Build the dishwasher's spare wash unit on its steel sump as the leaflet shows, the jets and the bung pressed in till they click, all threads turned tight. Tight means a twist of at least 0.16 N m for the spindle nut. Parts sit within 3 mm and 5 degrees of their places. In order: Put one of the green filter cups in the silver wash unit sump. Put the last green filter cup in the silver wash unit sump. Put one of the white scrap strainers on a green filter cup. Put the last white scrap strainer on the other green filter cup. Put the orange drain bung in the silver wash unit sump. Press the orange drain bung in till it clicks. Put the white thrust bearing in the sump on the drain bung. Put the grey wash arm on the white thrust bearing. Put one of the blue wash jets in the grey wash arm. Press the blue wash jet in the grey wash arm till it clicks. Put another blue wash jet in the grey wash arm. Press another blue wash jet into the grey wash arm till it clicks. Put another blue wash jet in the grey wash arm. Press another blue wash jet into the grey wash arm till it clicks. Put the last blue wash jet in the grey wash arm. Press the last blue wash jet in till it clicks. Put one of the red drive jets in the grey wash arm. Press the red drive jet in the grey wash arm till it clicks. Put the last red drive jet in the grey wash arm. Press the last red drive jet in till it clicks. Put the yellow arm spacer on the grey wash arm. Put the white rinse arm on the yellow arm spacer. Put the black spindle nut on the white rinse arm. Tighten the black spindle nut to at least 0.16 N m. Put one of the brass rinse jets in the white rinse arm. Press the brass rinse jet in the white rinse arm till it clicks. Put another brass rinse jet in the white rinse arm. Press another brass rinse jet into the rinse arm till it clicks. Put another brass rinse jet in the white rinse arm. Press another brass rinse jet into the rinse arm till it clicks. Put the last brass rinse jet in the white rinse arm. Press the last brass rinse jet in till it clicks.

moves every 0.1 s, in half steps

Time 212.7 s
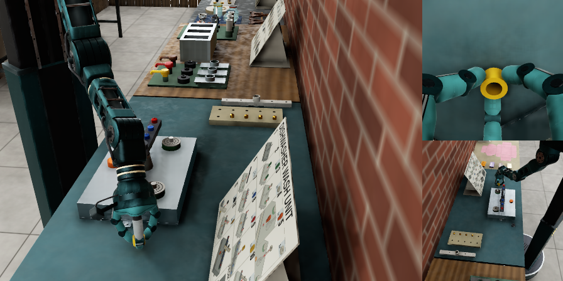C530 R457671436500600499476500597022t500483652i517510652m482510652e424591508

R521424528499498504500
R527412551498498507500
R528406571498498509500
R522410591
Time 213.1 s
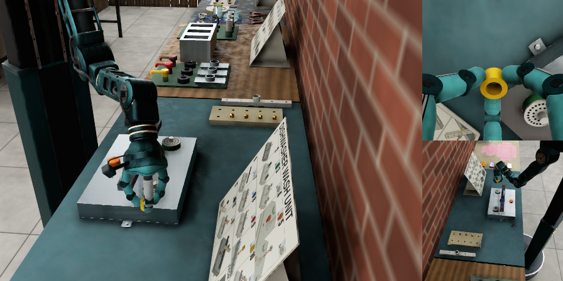C530 R461654445496600497475501597022t500483652i517510652m482510652e423598519

R514416601499500504500
R504424608499502504500
R494430611500504502500
R485434615502506500500
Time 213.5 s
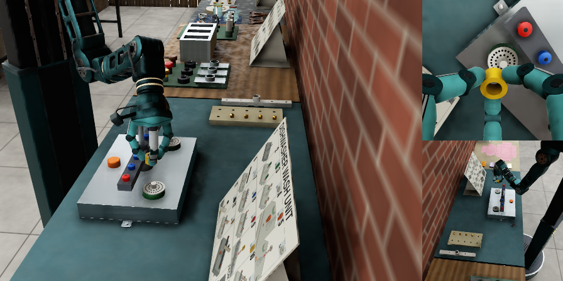C530 R462636470494600496476503597022t500483652i517510652m482510652e420603532

R477440617503508497500
R470448614503508497500
R465456609505508495500
R464468595505508495500
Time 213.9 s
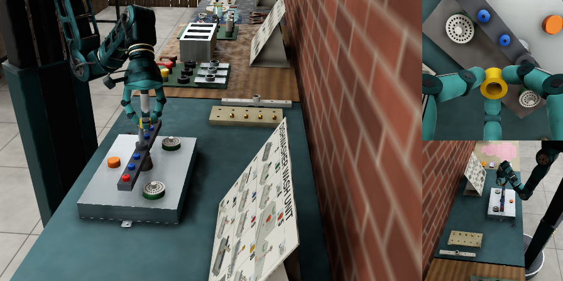C530 R456625493498600497482502598022t500483652i517510652m482510652e413607543

R466480580505506495500
R474494556505504497500
R482504537504504499500i479490489
R492508516i479490489
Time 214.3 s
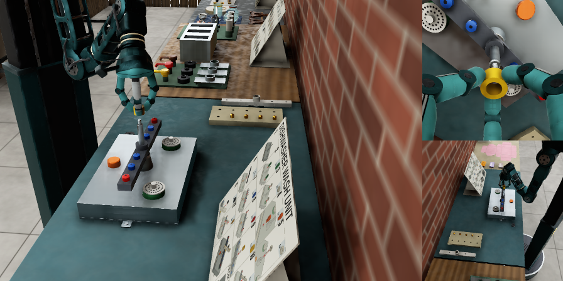C530 R451623504500600499485501599022t500483652i517510652m483510652e407608549

R497506505i479490489
Ri479490489
Ri479490489m522489488
R500504500i479490489m522489488
R500516498i479490489m522489488
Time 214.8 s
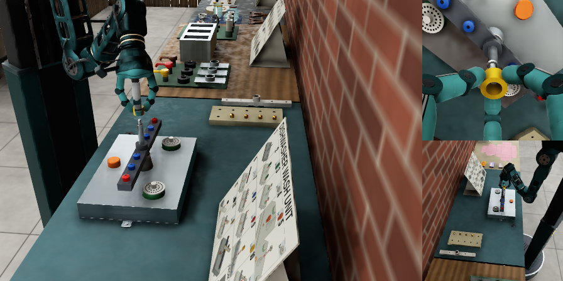C530 R451623504500600500485500599022t500483652i517510652m483510652e406608550

R501528498i479490489m522489488
R501532498i479490489m522489488
R500528500i479490489m522489488
R500522500t500514493i479490489m522489488
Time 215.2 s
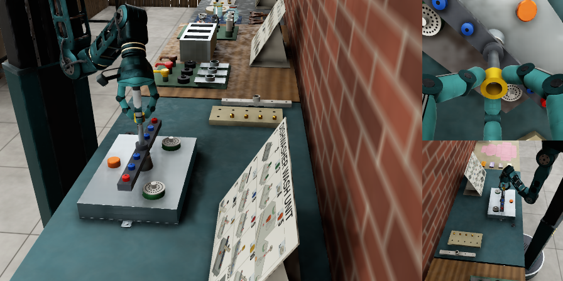C530 R451629504500600500485500599022t500483652i517510652m483510652e403608552

R500516500i479490489m522489488
R500514500i479490489m522489488
R500512500i479490489m522489488
R500508500i479490488m522489487
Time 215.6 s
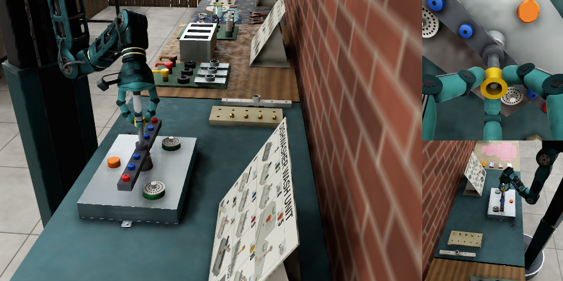C530 R451632504500600500485500599022t500483652i517510652m483510652e402608553

Ri479490488m522489487
Ri479490489m522489488
Ri479490489m522489488
R500504500i479490489m522489488
R500520500i479491489m522489488
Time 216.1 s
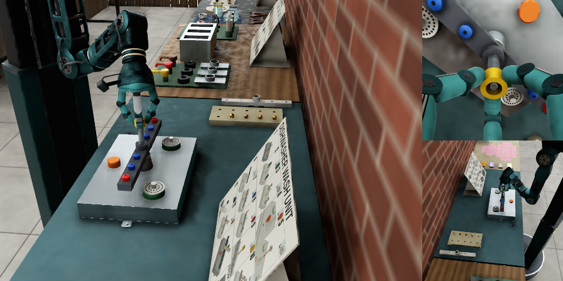C530 R451632504500600500485500599022t500483652i517510652m483510652e401608553

R500538500i479491488m522489487
R500552500i479491488m522489487
R500556500i479491488m522489487
R500548500i479491489m522489488
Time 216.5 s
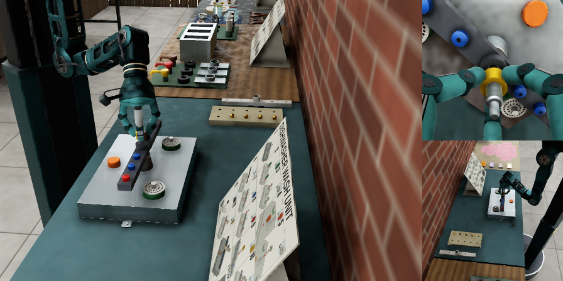C530 R451643504500600500485500599022t500483652i517510652m483510652e398608555

R500534500i479491489m522489488
R500516500i479491489m522489488
R500506500i479491489m522489488
Ri479491489m522490488
Ri479491489m522490488
Rt500511495i483493492m517492491
Rt500504499i494498498m506497498
Rt500499500i501500500m499500500
Rt500499500
R500504500t500498500i501501500m499501500
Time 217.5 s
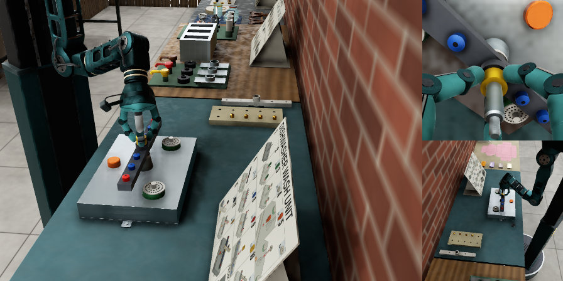C530 R451645504500600500485500599025t500481653i519511653m481511653e396608556

Rt500498500i502501500m498501500
Rt500494500i505503500m495503500
Rt500491500i508504500m493504500
Rt500492500i506503500m495503500
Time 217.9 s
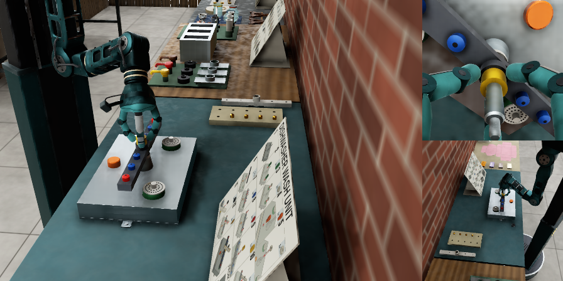C530 R451646504500600500485500599036t500475653i523513653m477513653e396608556

hold
hold
hold
R500500500
R500486500
